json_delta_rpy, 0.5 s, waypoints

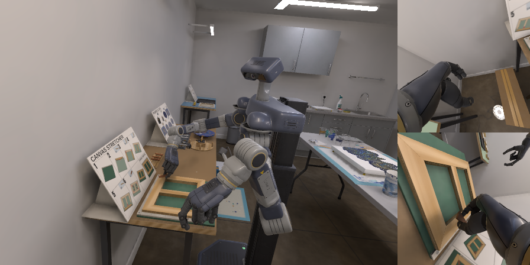R 464 76 69, 39 21 -90, -48 88 0, 5, tips 15 33 125, 16 62 125, 7 44 65, -10 42 57, -22 41 52. L 270 554 212, 1 0 -100, -92 -39 -1, 58, tips 15 -10 125, 23 -83 125, 7 -83 125, -10 -40 66, -22 -39 59. Base. Camera 274 1039 626, 4 -95 -31, -99 -8 9

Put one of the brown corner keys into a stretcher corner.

{"right": {"position": {"x": -22.9, "y": 125.4, "z": -3.2}, "rotation": {"roll": 0.2, "pitch": 0.4, "yaw": 12.6}, "grip": 0.00, "thumb": {"thumb_x": 0.9, "thumb_y": 7.7, "thumb_z": -2.0}, "index": {"index_x": 1.0, "index_y": -7.0, "index_z": -1.9}, "middle": {"middle_x": -0.1, "middle_y": 0.0, "middle_z": -0.1}, "ring": {"ring_x": -0.5, "ring_y": -0.5, "ring_z": 0.6}, "little": {"little_x": 0.6, "little_y": -0.9, "little_z": 0.5}}, "left": {"position": {"x": 0.4, "y": -0.8, "z": 0.4}, "grip": 0.61, "thumb": {"thumb_x": -0.1, "thumb_y": -0.2, "thumb_z": 0.0}, "index": {"index_x": 0.0, "index_y": -0.2, "index_z": 0.0}, "middle": {"middle_x": 0.0, "middle_y": -0.2, "middle_z": 0.0}, "ring": {"ring_x": 0.0, "ring_y": -0.4, "ring_z": -0.9}, "little": {"little_x": 0.2, "little_y": 0.0, "little_z": 0.1}}, "base": {"forward": 0.2, "left": -0.1, "turn_left": 0.0}}
